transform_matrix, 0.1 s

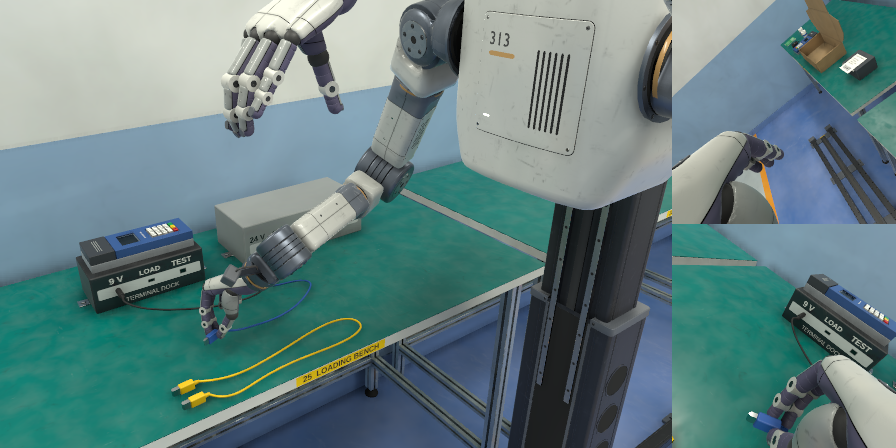R 426 -384 50, 24 -4 -97, 32 -94 12, 4, tips 15 36 124, 24 56 126, 6 55 125, -10 42 56, -22 41 51. L 449 -46 526, 0 0 -100, -100 0 0, 96, tips 15 12 123, 21 -106 124, 4 -106 125, -13 -107 122, -28 -104 102. Base. Camera 742 472 677, -51 -75 -43, -82 57 -1
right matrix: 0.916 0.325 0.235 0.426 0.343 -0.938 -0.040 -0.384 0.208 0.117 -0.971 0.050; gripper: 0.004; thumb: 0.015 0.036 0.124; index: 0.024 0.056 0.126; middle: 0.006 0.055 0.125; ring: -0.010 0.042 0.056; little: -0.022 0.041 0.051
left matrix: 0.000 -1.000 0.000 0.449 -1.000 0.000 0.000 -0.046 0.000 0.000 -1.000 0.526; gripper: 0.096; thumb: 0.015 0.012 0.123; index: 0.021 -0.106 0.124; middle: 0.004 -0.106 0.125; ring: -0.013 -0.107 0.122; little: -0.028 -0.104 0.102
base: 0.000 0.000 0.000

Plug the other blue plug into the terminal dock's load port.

right matrix: 0.918 0.316 0.240 0.426 0.334 -0.942 -0.035 -0.385 0.215 0.112 -0.970 0.050; gripper: 0.000; thumb: 0.016 0.051 0.119; index: 0.022 0.048 0.123; middle: 0.006 0.049 0.122; little: -0.021 0.041 0.052
